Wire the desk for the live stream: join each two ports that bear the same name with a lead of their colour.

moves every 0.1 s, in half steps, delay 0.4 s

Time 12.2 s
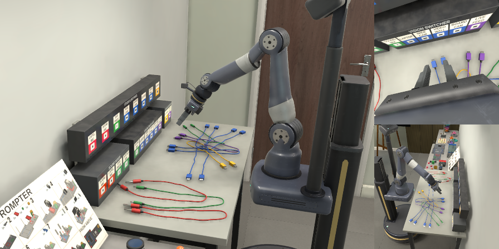C520 R495664691443582509515500599034e585562650

R493534504
R495520503
R498508501
R500502500
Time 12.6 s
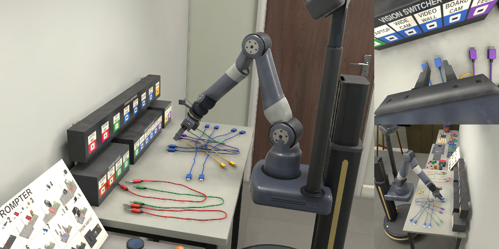C520 R492683695443581512519499598034e571568659

hold
hold
hold
hold
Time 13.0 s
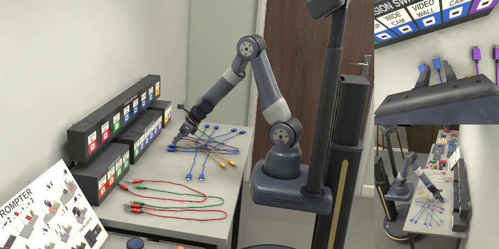C520 R491687695443582512520499598034e566571662

hold
R502498499
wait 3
R496508502500502500500
R492518502
R490524503500502500500
R492522502500502500500
R496516500
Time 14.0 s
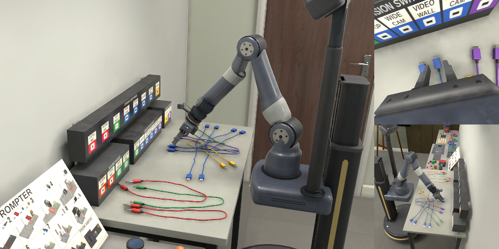C520 R491687695443582512520499598034e566571661

R498510501
hold
hold
R500500500
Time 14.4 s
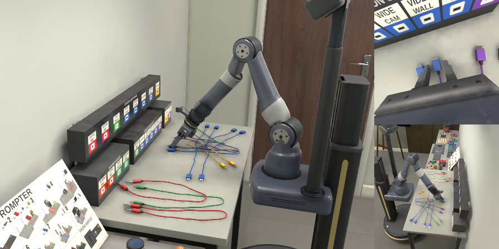C520 R489691696444582513521499598034e562573663

R500500500500500500466
hold
hold
hold
hold
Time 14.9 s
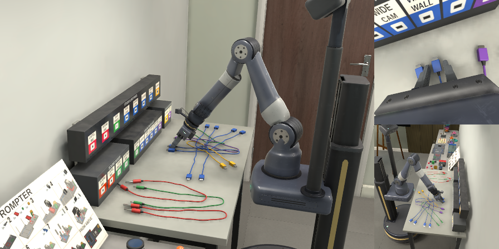C520 R489693696444582513521499598034e561574664

hold
hold
hold
R500494500
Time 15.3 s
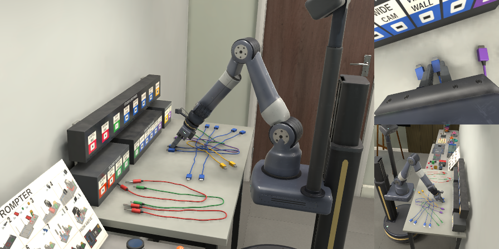C520 R489692696444582513521499598019e561574664

R501486502
R499472503
R499460507
R498452522
R495450541
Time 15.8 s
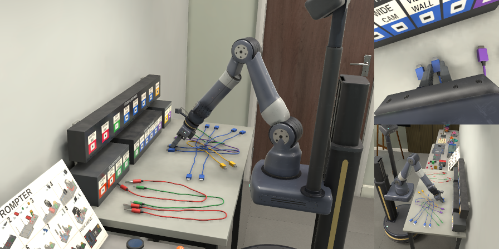C520 R488692696444582513521499598019e561574664

R491464562500502500500
R485482577
R476500568
R466506555
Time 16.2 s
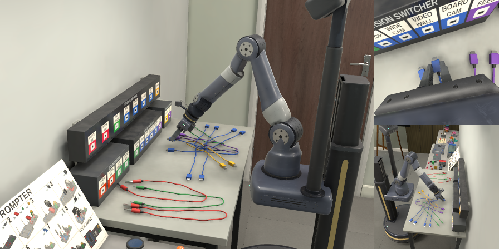C520 R488683699444582513521500598019e566571662

R463510536
R465510519
R474508510
R484506504
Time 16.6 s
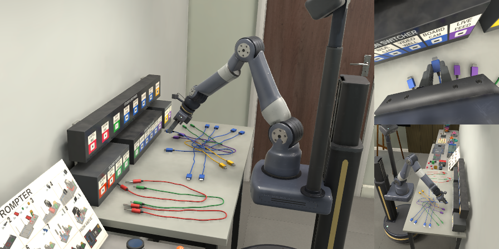C520 R484680712444582513522500598019e565573667

R492502502
hold
hold
hold
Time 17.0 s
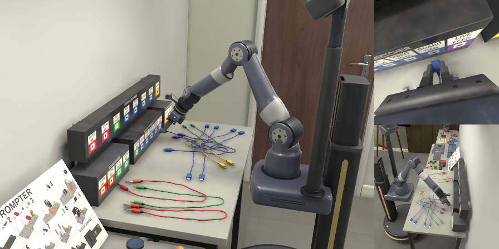C520 R476682718444582513522499598019e560578671

R502498499
hold
hold
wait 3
R498500501500502500500
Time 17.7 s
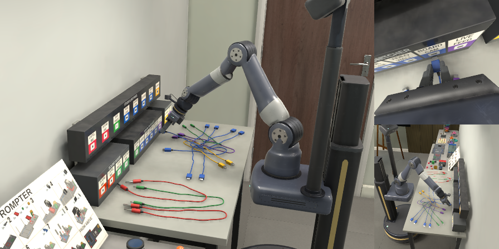C520 R476683718444582513522499598019e559579672

R495500503
R493500504
R490498503
R486498503
R484498504501500502500
R482500505500500504500
R480500504
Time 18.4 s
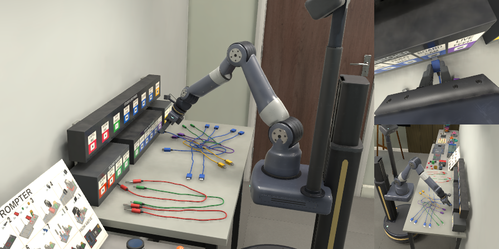C520 R475683718444582514523500597019e558579672

R478498505503500505500
R472498506504500507500
R471498509
hold
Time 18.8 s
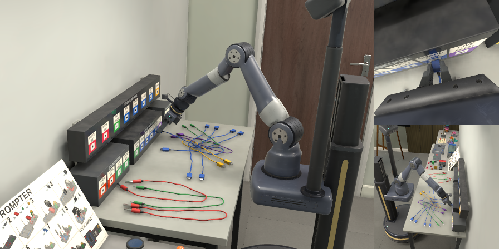C520 R471683719443581514523500597019e556581673

hold
R489498504502500504500
R502498499501500502500
R504498498
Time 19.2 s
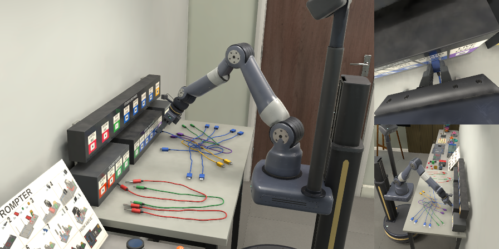C520 R471683719444581513523500597019e556581673

R504498498
hold
hold
hold
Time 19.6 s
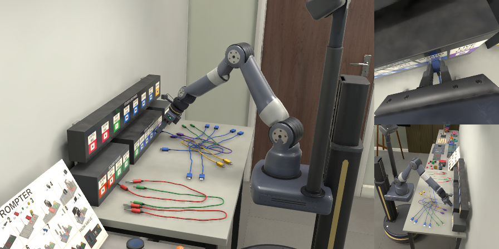C520 R471683719444581514523500597019e556581673

hold
R504498498500500500512
hold
hold
hold
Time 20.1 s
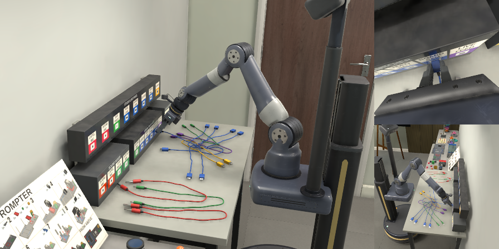C520 R471683719443581514523500597019e556580673

R504494500
R510486497
R522472495499502498482
R535454492499504498500
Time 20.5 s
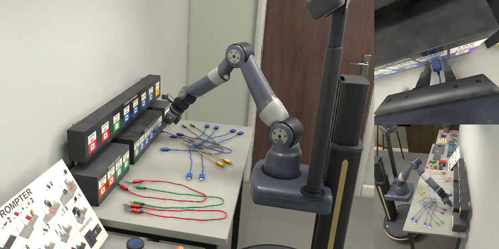C520 R472683719443581514523499597031e557580672

R549444494498510496500
R563448498498518492500
R564472504497524490500
R555506513497524490500
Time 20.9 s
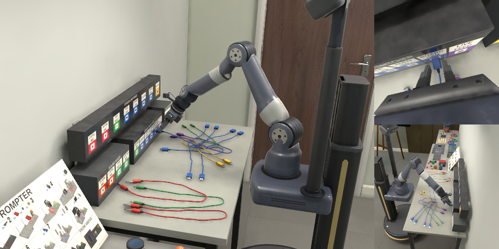C520 R474680718444581514524500597026e559578671

R540538519495520491517
R527556524495520491500
R513558520498516492500
R502550512500508496500
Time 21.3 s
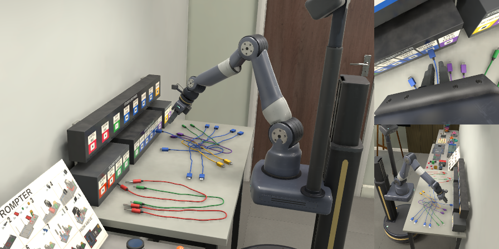C520 R486670718449584519535500593013e569570665

R496536509500504500500
R496522505
R496512502
R500504500
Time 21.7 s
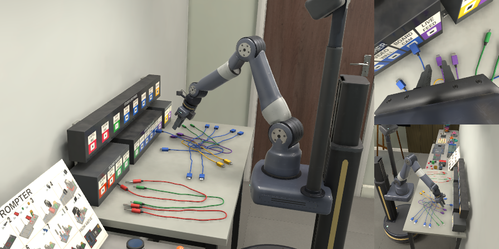C520 R492681723458588523549500587030e566573669

hold
hold
hold
hold
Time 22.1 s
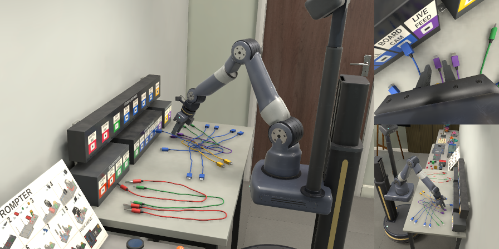C520 R491687724459588524550500587030e562576671

R499508503500496500500
R497518504
R496524505500496500500
R495522503
R497518504
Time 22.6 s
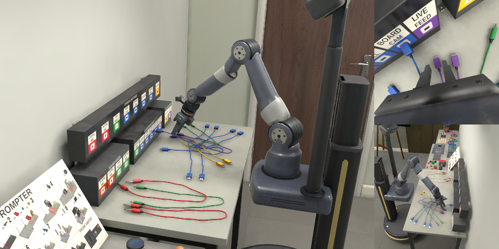C520 R491687724458588524550500587030e562576672

R498508501
R500502500
R500502500500500500470
hold
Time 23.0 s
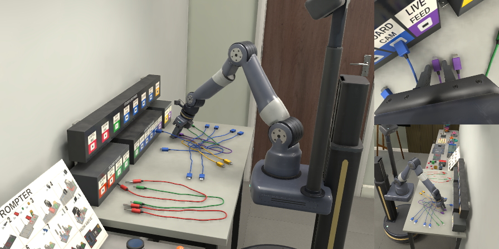C520 R490692725458588523548500588030e560579674

hold
hold
hold
hold
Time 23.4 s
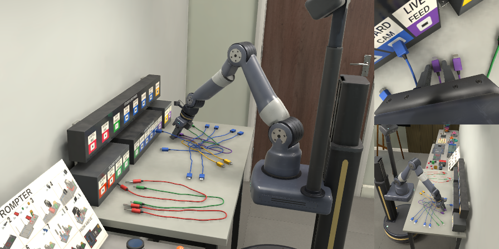C520 R490693725458588523548500588024e559580675

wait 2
R500490500
R500476500
R501456502501494502500
R501446506503486505500
R501450515503478510500
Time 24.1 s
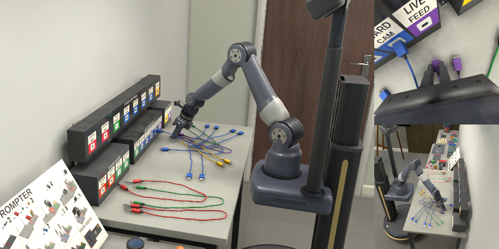C520 R490693725458588523548500588016e559580675

R499464523505472513500
R489484529506472515500
R475500530504476511500
R463510525504486507500
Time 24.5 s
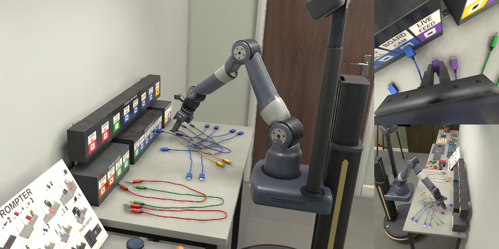C520 R490683726454586521541500591016e563577673

R461512517
R469510510
R482506505
R492502502
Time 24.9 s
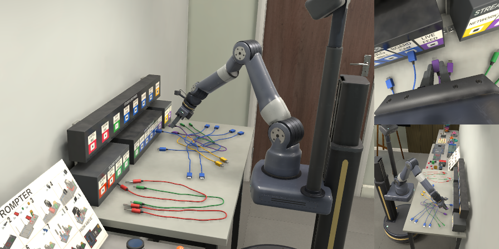C520 R486681733444581514523500597016e565578677

hold
hold
hold
hold
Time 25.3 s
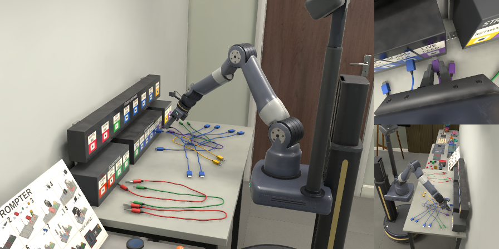C520 R480683734443581514523499597016e560582680

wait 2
R498498501499500498500
R496498502498498496500
R494500501498498496500
R492500502
R486498503
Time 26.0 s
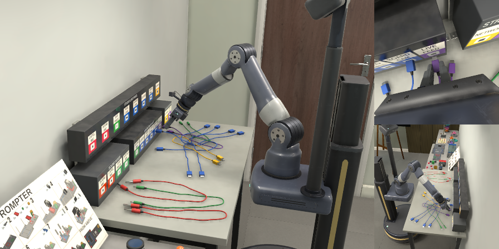C520 R480683734443581514523499597016e560582680

R483498502
R481500503501500502500
R480500504502500504500
R478500505501500506500
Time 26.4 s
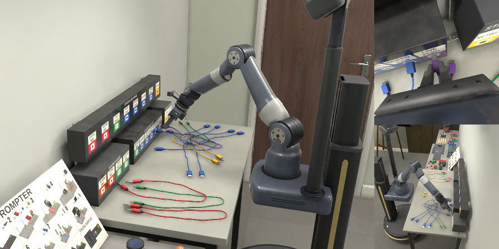C520 R478683735445582513522500598016e559584681

R474498507501500506500
R474498507503500505500
R474498507
hold
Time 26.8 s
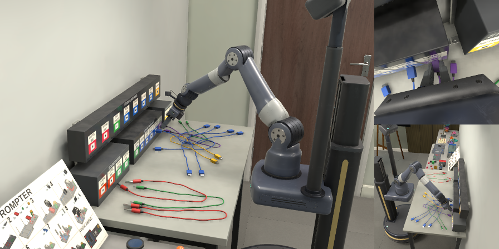C520 R475683736444582513522500597016e557585681

hold
R490498503502500504500
R502498499500500500500
R504498498
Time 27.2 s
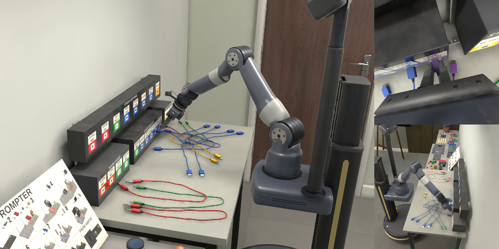C520 R475683736444582513523500597016e557585681

R504498498
hold
hold
hold
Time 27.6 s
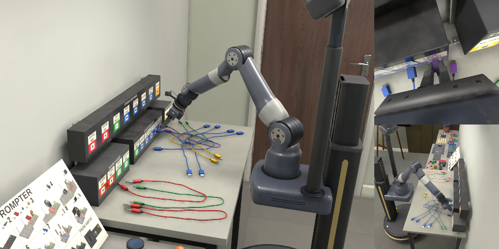C520 R475683736444582513523500597016e557585681

R504498498500500500512
hold
R504498498
hold
R504492498
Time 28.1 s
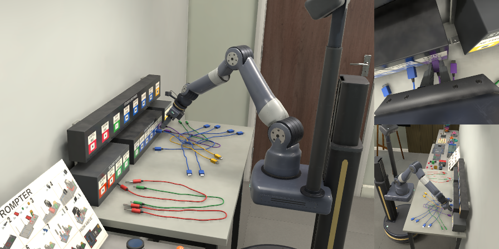C520 R475683736444582513523500597016e558585681

R506480499
R514456497500502500472
R524430494499506498500
R531412494499516498500
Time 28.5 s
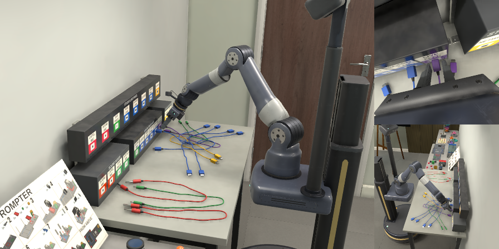C520 R476683735444582513523500597028e558584681

R536406499498532496500
R538412502499546494500
R541420505498554492500
R552428512496560493500
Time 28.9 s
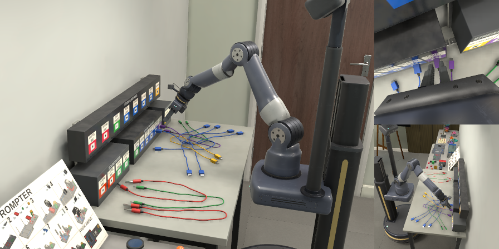C520 R479672735445582515526500596010e562580678

R564436522494566494500
R578452530493570495500
R586478540493570495500
R591506550493574495500
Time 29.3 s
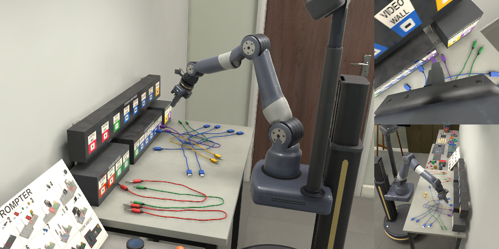C520 R488654735456585531557500582000e571570667

R594530556491580496500
R592550555490580499500
R588562552488580500500
R581570547489580501500
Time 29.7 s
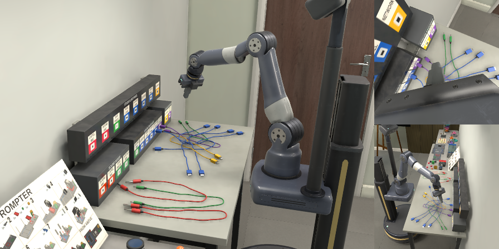C520 R505645743479588543591501542000e576567663

R573578542492578502500
R559584534495566503500
R546588525495548503500
R532584517496530502500
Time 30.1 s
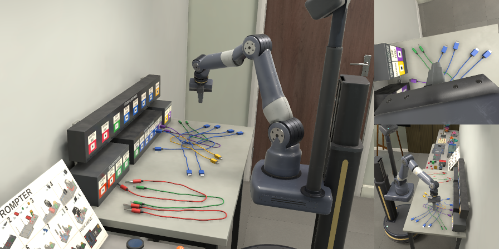C520 R524657755506592539599501483000e573571672

R516572509498514501500
R505550502
R502532499
R501518497
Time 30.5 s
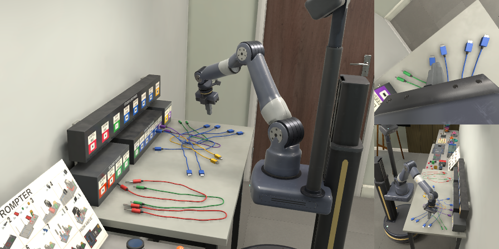C520 R536676763520594528582500442000e569580684

hold
hold
hold
hold
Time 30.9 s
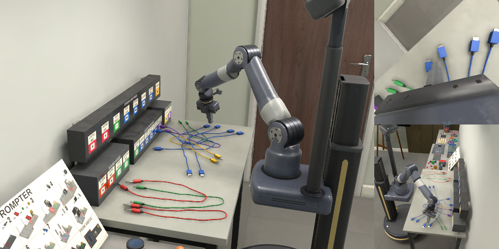C520 R537686764520594527580500440000e566585690

hold
R502502499
R503506496
R502514495
R502518495
R502518495
R501516497
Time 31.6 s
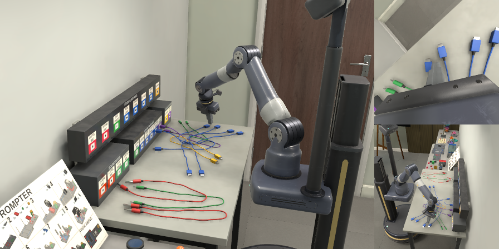C520 R537687763520594527580500440000e566585690

R502510499
R500506500
R498502501
R493500504
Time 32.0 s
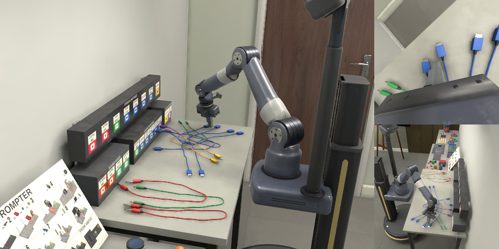C520 R538691763520594527580500440000e566586691

R487498509
R483498514
R479498516
R479498516
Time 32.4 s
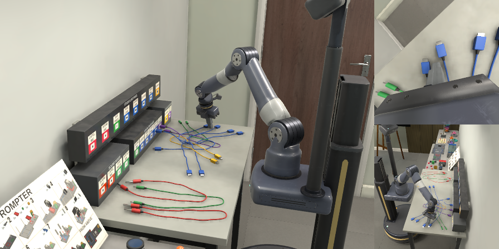C520 R537692763520594527580500440000e565587691

R483500514
R486500512
R492498507
R496498505
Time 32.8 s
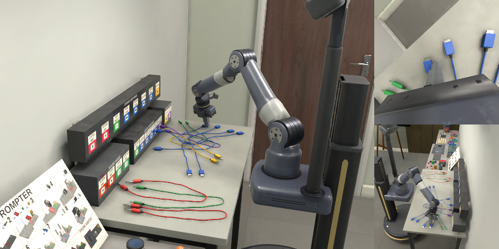C520 R533692766520594527580500440000e563590693

R498492501
R502486499
R505478497
R506476494
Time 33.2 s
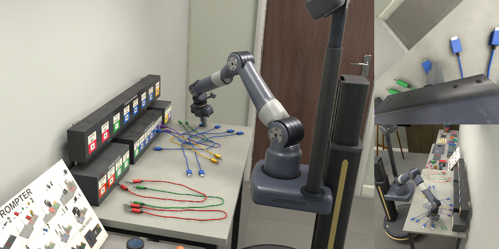C520 R530692768520594527580500440000e561593694

R504480495
R504486498
R502492499
hold
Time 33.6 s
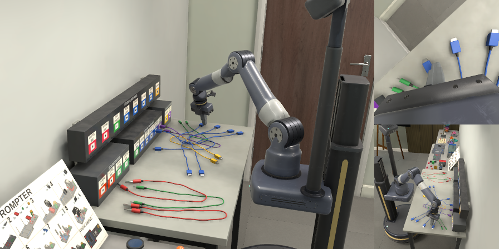C520 R530689768520594528580500440000e562592694

hold
hold
R498490496502498499525
R494478494502494499500
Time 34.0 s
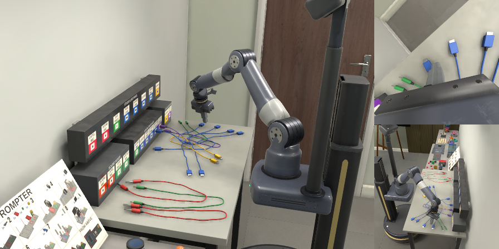C520 R531687768520594527580500440000e562590693

R484466495505478497500
R472460499511458494500
R455464506515444494500
R447474515517434493500
R442490523518432495500
